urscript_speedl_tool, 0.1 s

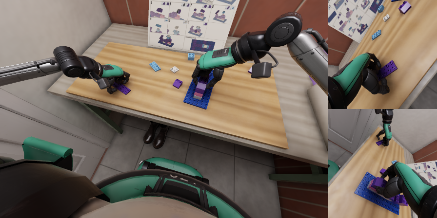R 124 324 282, -3 100 3, -92 -4 39, 15, tips 16 26 125, 15 66 125, 6 45 63, -10 43 56, -22 42 51. L -215 402 342, -13 99 2, -61 -6 -79, 25, tips 16 -19 107, 16 -75 108, 6 -44 74, -10 -40 66, -22 -39 60. Base. Camera 421, -4 87 49, 100 4 0

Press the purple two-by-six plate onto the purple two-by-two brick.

speedl(in_tool([0.000, 0.000, 0.000, 0.00, 0.00, 0.00]), a=5) # right
rq_move(255) # right
set_thumb([0.000, 0.000, 0.000]) # right
set_index([0.000, 0.000, 0.000]) # right
set_middle([0.000, 0.000, 0.000]) # right
set_ring([0.000, 0.000, 0.000]) # right
set_little([0.000, 0.000, 0.000]) # right
speedl(in_tool([0.002, -0.002, 0.021, 0.00, 0.00, 0.00]), a=5) # left
rq_move(189) # left
set_thumb([0.000, 0.000, 0.000]) # left
set_index([0.000, 0.000, 0.000]) # left
set_middle([0.000, 0.000, 0.000]) # left
set_ring([0.000, 0.000, 0.000]) # left
set_little([0.000, 0.000, 0.000]) # left
set_base([0.000, 0.000, 0.00])
